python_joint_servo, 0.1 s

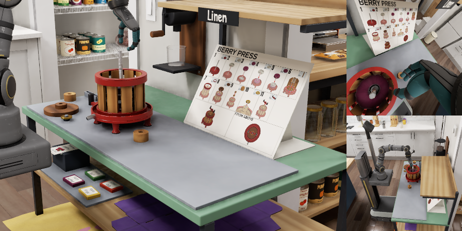R joints -48 13 -60 81 1 81 67, 478 -28 298, 0 40 -92, 25 -89 -38, 32, tips 12 17 105, 18 62 105, 4 61 105. Torso joints 494. Base. Camera -350 -1388 558, 57 77 -30, 80 -60 0
arm.servo_j([-0.844, 0.235, -1.048, 1.416, 0.016, 1.413, 1.176])
arm.gripper.move(0.032)
arm.move_thumb(0.012, 0.017, 0.105)
arm.move_index(0.018, 0.062, 0.105)
arm.move_middle(0.004, 0.061, 0.105)
torso.move(0.494)
base.move(0.000, 0.000, 0.000)

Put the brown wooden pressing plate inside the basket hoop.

arm.servo_j([-0.881, 0.128, -1.011, 1.311, -0.014, 1.508, 1.043])
arm.move_thumb(0.013, 0.017, 0.105)
arm.move_middle(0.004, 0.061, 0.106)
